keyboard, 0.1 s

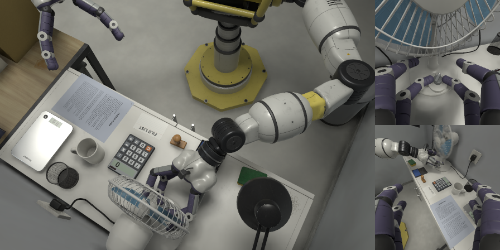R -390 779 604, 36 61 -70, -87 -3 -48, 202, tips 29 -117 235, 29 116 235, -29 116 235, -29 -116 235. L -160 1035 130, -66 47 -58, -66 1 75, 109, tips 29 68 234, 29 -67 235, -29 -24 232, -29 27 233. Camera 1116, -7 92 38, 100 7 0

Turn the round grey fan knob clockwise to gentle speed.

L> k1 e3 j1
